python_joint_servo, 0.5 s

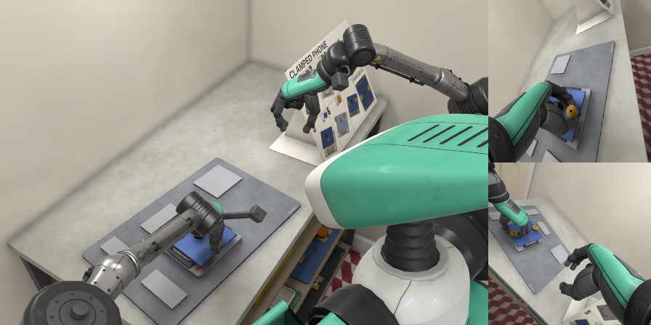R joints 124 64 -73 117 -81 82 -154, 467 -161 252, 1 0 -100, 84 54 1, 34, tips 15 22 124, 24 71 125, 6 72 125, -10 41 66, -21 39 60. L joints 154 49 -136 131 84 -37 45, 455 81 62, -1 0 -100, -79 62 1, 23, tips 15 -28 124, 24 -67 125, 6 -67 125, -10 -40 66, -22 -39 60. Torso joints 153. Base. Camera -58 425 795, 59 -49 -64, -65 -76 -1
right.servo_j([2.170, 1.110, -1.273, 2.047, -1.415, 1.437, -2.693])
right.gripper.move(0.034)
right.move_thumb(0.015, 0.022, 0.124)
right.move_index(0.024, 0.071, 0.125)
right.move_middle(0.006, 0.072, 0.125)
right.move_ring(-0.010, 0.041, 0.066)
right.move_little(-0.021, 0.039, 0.060)
left.servo_j([2.680, 0.848, -2.370, 2.290, 1.468, -0.647, 0.784])
left.gripper.move(0.023)
left.move_thumb(0.015, -0.028, 0.124)
left.move_index(0.024, -0.067, 0.125)
left.move_middle(0.006, -0.067, 0.125)
left.move_ring(-0.010, -0.040, 0.066)
left.move_little(-0.022, -0.039, 0.060)
torso.move(0.153)
base.move(0.000, 0.000, 0.000)

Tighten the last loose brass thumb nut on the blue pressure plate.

right.servo_j([2.168, 1.112, -1.273, 2.047, -1.414, 1.436, -2.695])
left.servo_j([2.362, 0.993, -2.062, 2.187, 1.721, -0.751, 0.116])
left.gripper.move(0.007)
left.move_thumb(0.016, -0.036, 0.122)
left.move_index(0.023, -0.063, 0.124)
left.move_middle(0.006, -0.063, 0.123)
left.move_ring(-0.010, -0.040, 0.061)
left.move_little(-0.020, -0.039, 0.055)
